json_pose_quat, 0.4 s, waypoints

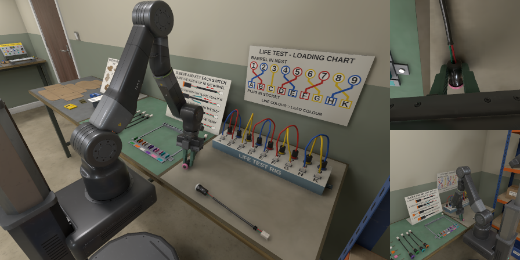R 376 -94 18, -25 -7 -96, 24 -97 0, 22. Base. Camera -143 -591 605, 65 57 -51, 65 -76 -2
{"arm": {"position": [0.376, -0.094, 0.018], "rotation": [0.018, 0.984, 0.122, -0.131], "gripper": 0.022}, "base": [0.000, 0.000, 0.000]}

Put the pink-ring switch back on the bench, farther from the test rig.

{"arm": {"position": [0.376, -0.095, 0.018], "gripper": 0.038}}
